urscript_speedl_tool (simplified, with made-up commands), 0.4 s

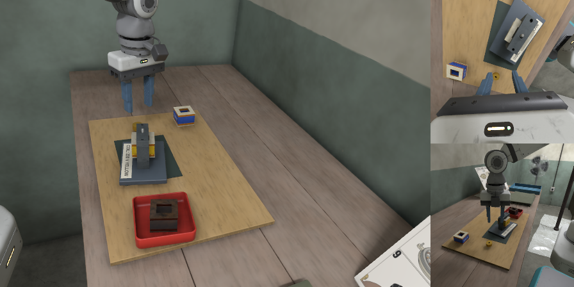R -140 349 656, 0 100 -1, -69 0 -72, 43. Camera 1305, 6 56 83, 99 -10 0

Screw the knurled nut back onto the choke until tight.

speedl(in_tool([-0.093, -0.056, 0.076, 0.01, -0.01, -0.68]), a=5)
rq_move(156)
